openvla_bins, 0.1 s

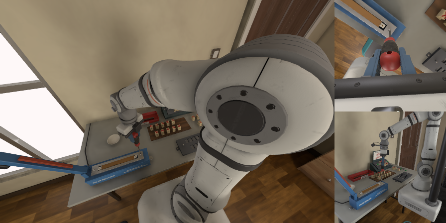R -157 125 548, -1 74 68, 50 -58 64, 31. Base. Camera 724, 0 -74 -67

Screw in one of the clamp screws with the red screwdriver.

128 128 127 127 95 99 0 128 128 128
